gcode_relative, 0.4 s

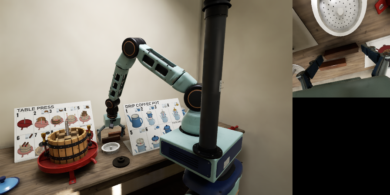R 589 105 24, 31 -8 -95, 31 95 2, 138. Base. Camera -274 579 481, 72 -67 -19, -68 -73 -1

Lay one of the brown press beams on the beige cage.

G91 G1 X0.1 Y0.1 Z-0.3 A0.0 B0.0 C0.0 S97.2
